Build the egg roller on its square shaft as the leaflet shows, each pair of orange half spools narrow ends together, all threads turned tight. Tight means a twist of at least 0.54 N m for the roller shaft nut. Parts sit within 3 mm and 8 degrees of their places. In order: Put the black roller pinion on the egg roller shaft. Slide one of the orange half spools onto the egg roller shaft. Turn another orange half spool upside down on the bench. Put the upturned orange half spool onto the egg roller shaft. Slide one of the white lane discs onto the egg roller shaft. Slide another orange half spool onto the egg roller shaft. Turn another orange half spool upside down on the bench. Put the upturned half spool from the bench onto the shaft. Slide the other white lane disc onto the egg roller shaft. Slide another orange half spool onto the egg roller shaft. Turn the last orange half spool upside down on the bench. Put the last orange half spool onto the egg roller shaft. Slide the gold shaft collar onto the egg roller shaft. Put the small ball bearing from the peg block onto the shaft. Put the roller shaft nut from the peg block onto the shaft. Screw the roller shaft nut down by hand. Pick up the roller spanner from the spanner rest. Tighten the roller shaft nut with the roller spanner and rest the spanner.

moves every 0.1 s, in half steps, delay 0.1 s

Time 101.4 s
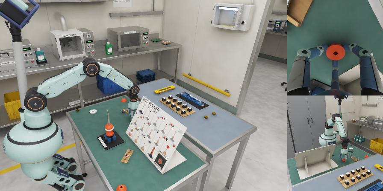C529 R482721561500600500573500432048t500469647i529517648m472516647e417607535

Rt500507497i490494496m510494496
hold
Ri491495497m509495497
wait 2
R500488500
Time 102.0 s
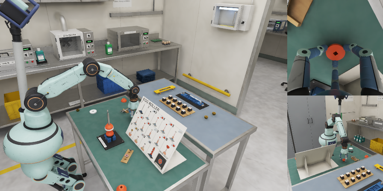C529 R482721561500600500573500432047t500469646i528516646m473516647e417607535

R499472497
R496446494500504500500
R491424485500510500500
R479410468500524500500
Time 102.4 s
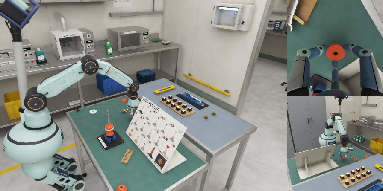C529 R482710560500600500571500429047t500469646i528516646m473516647e414599533

R466406449500538500500
R461406438501546503500
R457410432501548503500
R457418432499550502500
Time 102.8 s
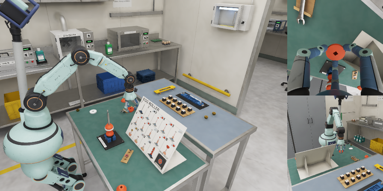C529 R474691548500600501546501411047t500469646i528516646m473516647e403581524

R454416428499554502500
R452418427499558502500
R452422427499558502500
R451426425499560502500
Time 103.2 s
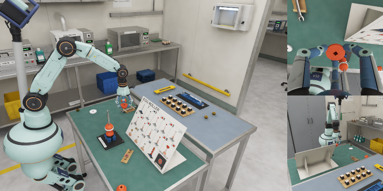C529 R464673532501600501506501400047t500469646i528516646m473516647e389567516

R450430422499562502500
R452436423499562502500
R451442420499562502500
R447464418499550502500
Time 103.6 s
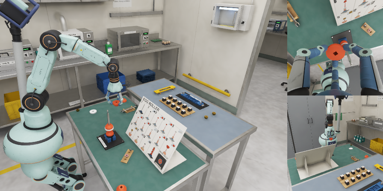C529 R453659516501600501461501408047t500469646i528516646m473516647e374558509

R447484418499536502500
R460498435499520502500
R477506459
R490506480
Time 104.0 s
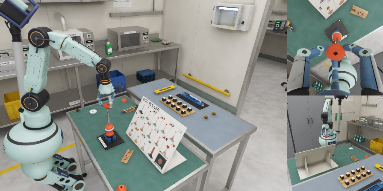C529 R444657502501600501446501416047t500469646i528516646m473516647e366555506

R498502495497500501500
R500500500
hold
hold
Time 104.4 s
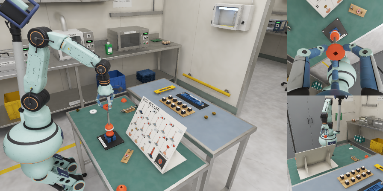C529 R444658501500600500446500416047t500469646i528516646m473516647e366555506

R499504502500498500500
R499508502499496502500i491496497
R499510502
R502510501
R500512500
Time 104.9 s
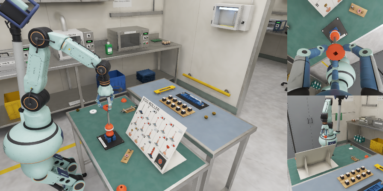C529 R444659501499600500447499415047t500469646i528516646m473516647e367556506

R500512500
R500510500
R500510500
R500510500
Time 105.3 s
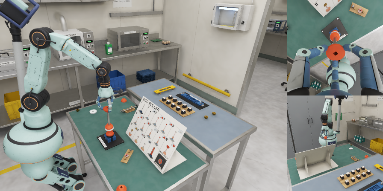C529 R444662501499600500447499415047t500469646i528516646m473516647e369556506

R499510502
R499510502
R500510500
R500510500
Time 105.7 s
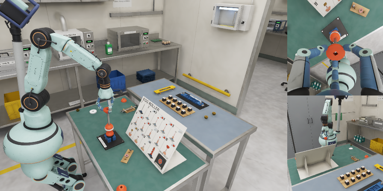C529 R444664502499600500447499415047t500469646i528516646m473516647e370557506

R500510500
R500506500
R500502500
hold
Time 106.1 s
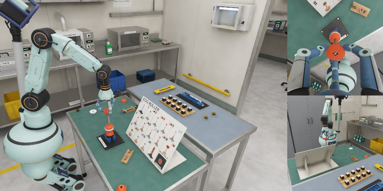C529 R444666502499600500447500415047t500469646i528516646m473516647e370557506

hold
R500516500
R500532500
R502546501
R500554500501500498500
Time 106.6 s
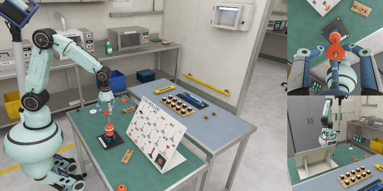C529 R444670502499600500447499415047t500469646i528516646m473516647e374558506

R500556500
R501554498
R500548500
R500538500
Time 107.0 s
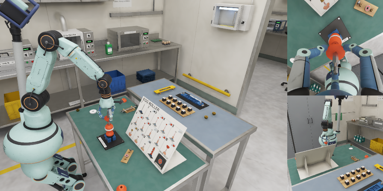C529 R444682502500600500447500415047t500469646i528516646m472516647e381561506

R500522500
hold
hold
hold
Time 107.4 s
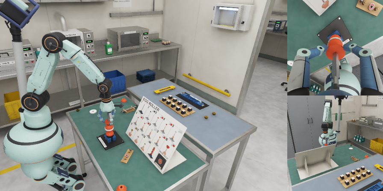C529 R444686502500600500447500415047t500469646i528516646m473516647e382562506

Rt500503499i496498499m505497499
Rt500501500i499500500m501500500
Rt500498500i502501500m498501500
Rt500496500i504502500m497502500
Rt500493500i506503500m495503500
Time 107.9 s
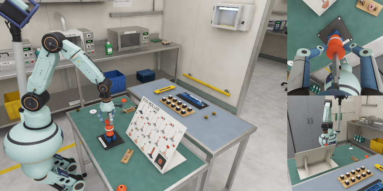C529 R444686502500600500447500415052t500467647i530518647m470517647e382562506

Ri504502500
Ri502501500
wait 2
R500498500
R500492500
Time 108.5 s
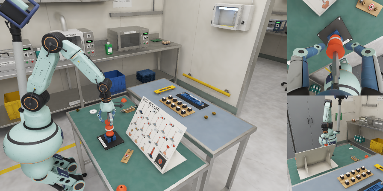C529 R444686502500600500447500415061t500462647i534520647m466519647e382562506

R500482500
R500462500
R500438500
R498414499
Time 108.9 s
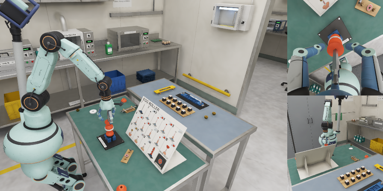C529 R444680502500600500447500415061t500462647i534520647m466519647e377559506

R498396499
R486408520499494493500t500497500i502501500m498502500
R466448555496486480500
R449486582497480474500i502501500
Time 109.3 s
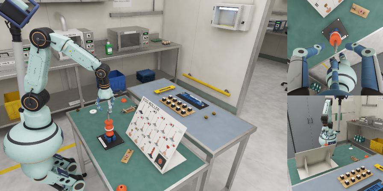C529 R442661505505600500450502414063t500460647i534520647m466520647e360554507

R444514593501476474500
R442532597504472478500
R443540595507472485500
R446544594507474494500
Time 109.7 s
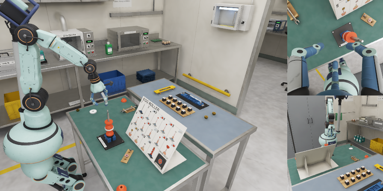C529 R431664525523597502468509406066t500459647i536521647m465521647e347552506

R446548592507474499500
R446554594505474504500
R449556591503476508500
R449558591500478513500
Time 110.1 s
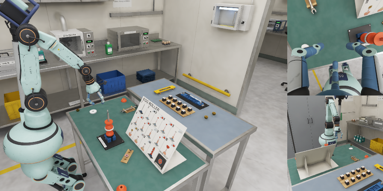C529 R419675544522597509486512402066t500459647i536521647m465521647e353553508

R449560591498478514500
R450560589495478515500
R449562591495478515500
R449564591493480515500
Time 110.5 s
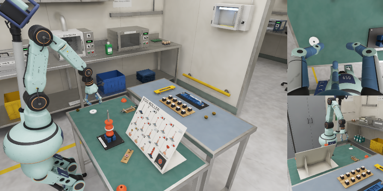C529 R408687563511599508501507400066t500459647i536521647m465521647e365558522

R450564589491482514500
R453568582490484511500
R462576568491488509500
R475572546495492506500
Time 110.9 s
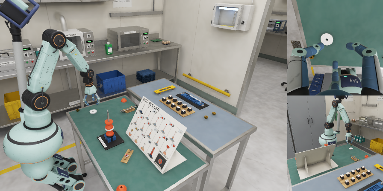C529 R397701581502600501513501401066t500459647i536521647m465521647e372568541

R486558525
R497532507502498501500
R500514500
hold
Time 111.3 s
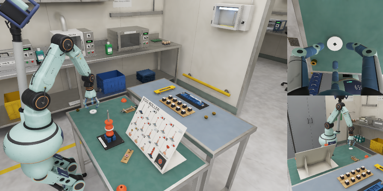C529 R395711586500600499516499401066t500459647i536521647m465521647e375573547

hold
hold
R500514500
R500530500
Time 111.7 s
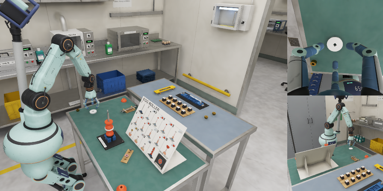C529 R395713586500600500516500401066t500459647i536521647m465521647e376574548

R501546503500498500500
R501552503
R499546502
R500532500502500501500
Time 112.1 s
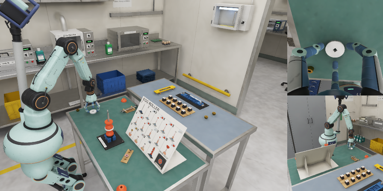C529 R395723586500600499517499401066t500459647i536521647m465521647e379580554

R500516500
R500510500t500505500i496498500m504497500
hold
Rt500505500
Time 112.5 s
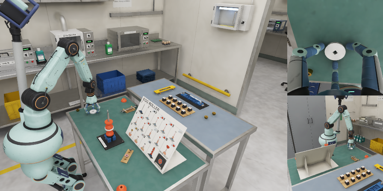C529 R395724586499600499517499401064t500462647i535520646m464521646e380581555

Rt500505500
Rt500505500i496498501
Rt500505500
Rt500505500i500500501m500500501
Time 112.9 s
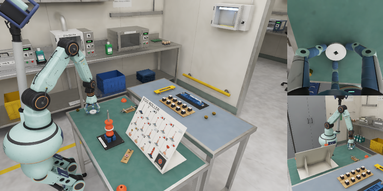C529 R395724586500600500517500401058t500468647i534520646m465520646e380581555

Rt500505500i501500500
Rt500505500
Rt500505500
Rt500505500
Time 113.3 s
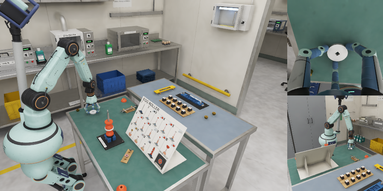C529 R395724586500600500517500401056t500472647i534520646m465521646e380581555

Rt500506500
Rt500503499i497497500m503497500
Rt500505498i492494499m507494499
Rt500505497i490494498m508494498
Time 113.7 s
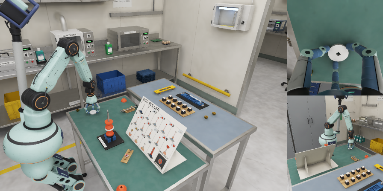C529 R395724586499600500517500401053t500475647i534520646m466520646e380581555

Rt500505498m510495498
Rt500505498
Ri490496499m509496499
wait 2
R500498500
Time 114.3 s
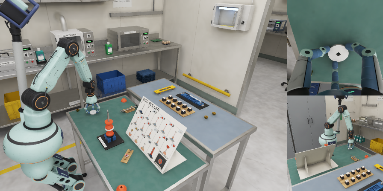C529 R395724586500600500517500401051t500476646i533519646m466519646e380581555

R501484498
R503458495500502500500i490496498m510497499
R506434487500504500500
R520422461500508500500
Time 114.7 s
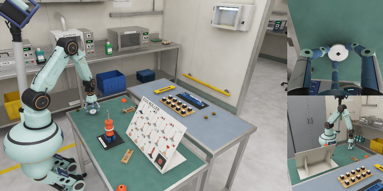C529 R395718585500600500516500401051t500476646i533519647m467520647e377575549

R538418432498514499500
R550424415497520501500
R554430408496524500500
R554436408496526500500t500504499i489497497m510496497
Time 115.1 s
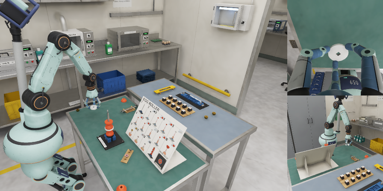C529 R404701571500600499504499400051t500476646i533519647m467520647e373564531

R554434408496526500500
R555432404496528500500
R555434404496528498500
R554434406498528499500
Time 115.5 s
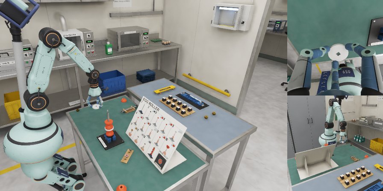C529 R415686551499600498484498401051t500476646i533520646m467520646e367557518

R556432403498530499500
R556434403498530499500
R554434406498528499500
R556434407498528499500
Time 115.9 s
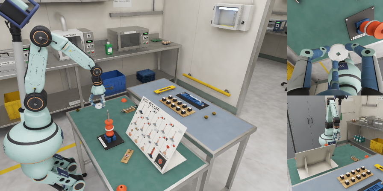C529 R427672530499600499463499407051t500476646i533520646m467519646e362555510

R556436403500528500500t500503499m511498498
R557454401500522500500
R555474404498516499500
R545494426498508499500
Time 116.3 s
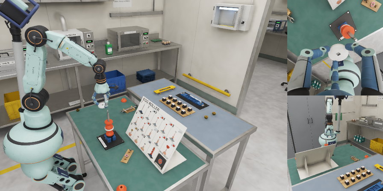C529 R439660510499600501448500415051t500476646i533520646m467520646e364555507

R529504452m511497497
R514506475t500506499i497495500m503494499
Rt500506499i499496500m501495500
Rt500501502i501498503m499497503
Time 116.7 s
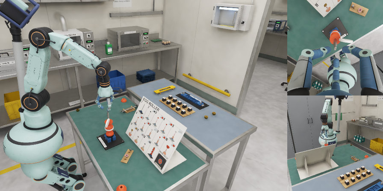C529 R444661501499600501446500416033t500481645i523515644m477515644e368556506

Rt500501502i500499502m500499502
Rt500502502i499499502m501499502
Rt500505500i496498500m504498500
Rt500505500i496498500m504498500
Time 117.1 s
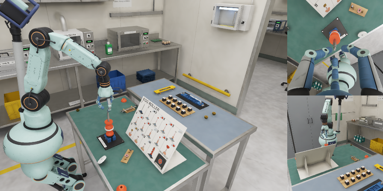C529 R444661501500600500446500416030t500484647i523513647m477513647e368556506

Rt500506500i496497500m505497500
Rt500505500i496498500m504498500
Rt500506500i496498500m504497500
Rt500506500i496498500m504497500
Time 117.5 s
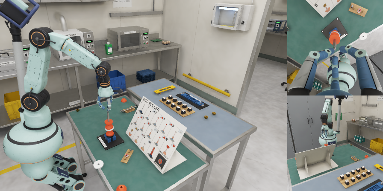C529 R444661501500600500446500416018t500491647i518510647m482510647e368556506

Ri496497500m504497500
Ri496497500m505498500
Ri496497500m505498500
R499498497t500488500i501501500m499501500
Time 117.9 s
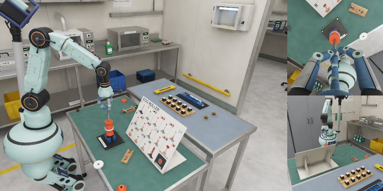C529 R444661501500600500446500416007t500496647i513507647m487507647e368556506

R499488488t500480499i512507500m487507500
R498478475500498496500t500470500i523514500m476513500
R502482461493488481500t500470500i523514500m476514500
R506494450485480465500t500479500
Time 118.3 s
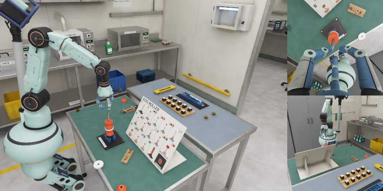C529 R444658497503600500447501415045t500471647i527516647m473515647e364555506

R507512446481472456500
R508530440474466455500
R505550427469464466500
R498566418470464479500i501500500
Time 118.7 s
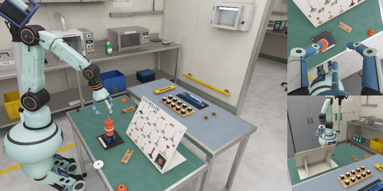C529 R447662484534593489468500405073t500455647i538523647m461523647e356553506

R489578418476468500500
R480584418481474518500
R475588420492482532500
R472590423504484539500
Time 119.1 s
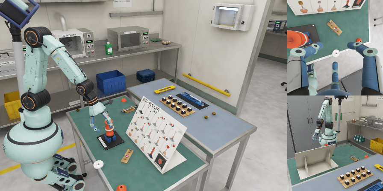C529 R444679467533593483490485402074t500455647i539522647m461523647e372557500

R470590427512486541500
R468592430515488538500
R474594442515490529500
R480590458513492519500
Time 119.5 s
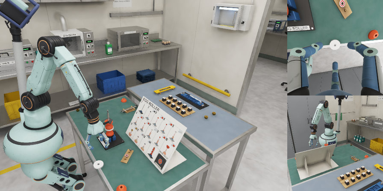C529 R437698452507600495503494400074t500455647i539522647m461523647e391568484

R489566477508496510500
R497540492
R498520499500500500500
R500508500
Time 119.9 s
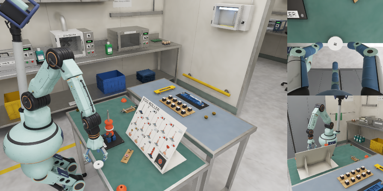C529 R435711448500600500506500400074t500455647i539522647m461523647e398575478

hold
hold
R500500500
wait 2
R500520500t500501500i499499500m501499500
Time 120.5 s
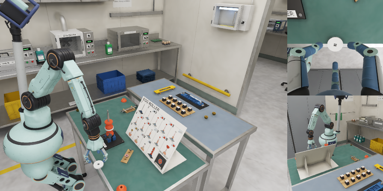C529 R435712448500600500506500400074t500455647i539522647m461523647e398575478

R500540500t500505499i494497499m506497499
R500546500499500502500t500503500i497498500m503498500
R500542500t500504499i496498499m504497499
R500534500t500500501i501500500m499500500
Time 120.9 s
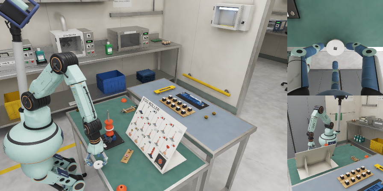C529 R434721448499600500506500400065t500459646i535520646m465520646e404581475

R500528500m499500500
R500516500t500499500
hold
Rt500505500i496498500m504498500
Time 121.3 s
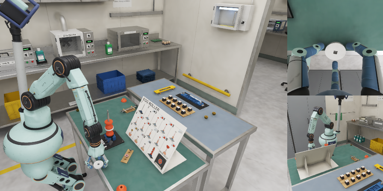C529 R434724447500600500506500400066t500459646i536520646m464520646e405583474

Rt500504500
Rt500504500m504498500
Rt500505500i496498500m504498500
Rm504498500
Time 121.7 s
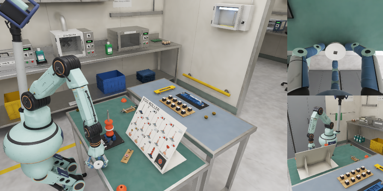C529 R435724448500600500506500400059t500461646i532518646m468518646e405583474

Rt500505500i496498500m504498500
Rt500505500m504498500
Rt500501500i500500501m501500500
Rt500504499i496498499m505498499
Rt500507498i491495498m509495497
Rt500508498i490495497m510494497
hold
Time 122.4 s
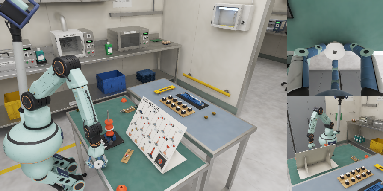C529 R435724448500600500506500400053t500464646i530517646m471516646e405583474

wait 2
R500496500
R500482500
R499458502500502500500
R500436509500506500500
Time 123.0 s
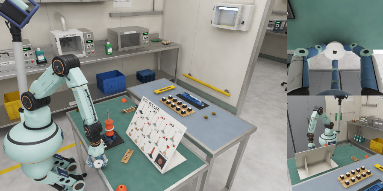C529 R435720448500600500506500400053t500464646i530517646m471516646e403580476

R503420526500522500500
R508412544502540501500
R510412555502552501500
R510420560503556499500
